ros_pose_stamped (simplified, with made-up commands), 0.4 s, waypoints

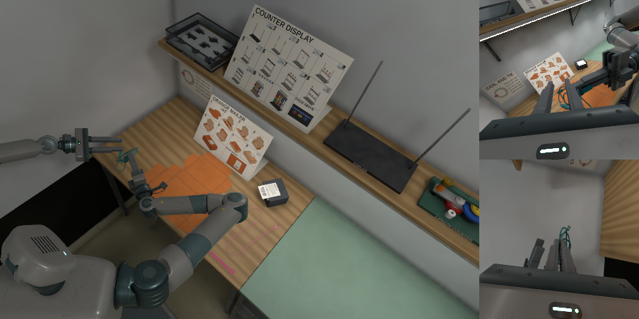R 634 -56 1143, 90 43 0, 0 0 -100, 5. L 655 -15 1198, 28 -92 -28, -95 -23 -20, 30. Base. Camera -154 -392 2308, 57 -10 -82, -1 -99 11
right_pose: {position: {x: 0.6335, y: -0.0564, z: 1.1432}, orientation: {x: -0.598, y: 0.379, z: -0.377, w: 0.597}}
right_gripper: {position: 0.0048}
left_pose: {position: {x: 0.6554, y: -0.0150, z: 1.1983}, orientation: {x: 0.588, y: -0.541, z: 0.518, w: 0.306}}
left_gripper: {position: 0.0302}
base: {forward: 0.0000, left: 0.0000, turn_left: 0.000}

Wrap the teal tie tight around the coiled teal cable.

right_pose: {position: {x: 0.6385, y: -0.0520, z: 1.1428}, orientation: {x: -0.645, y: 0.286, z: -0.282, w: 0.650}}
right_gripper: {position: 0.0000}
left_pose: {position: {x: 0.6539, y: 0.0182, z: 1.1989}, orientation: {x: 0.260, y: -0.824, z: 0.483, w: 0.142}}
left_gripper: {position: 0.0702}
base: {forward: -0.0001, left: 0.0000, turn_left: 0.000}
